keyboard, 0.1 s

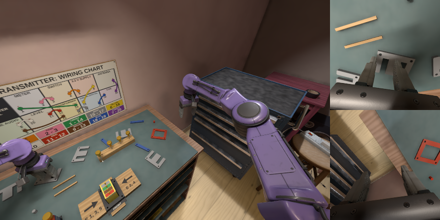R 134 514 599, 0 100 0, -96 0 -28, 69. L -544 618 284, 0 100 4, -97 1 -25, 38. Base. Head -16 39. Camera 676, 0 63 78, 100 0 0

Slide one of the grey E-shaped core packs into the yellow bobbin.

L> a4 f1 w1
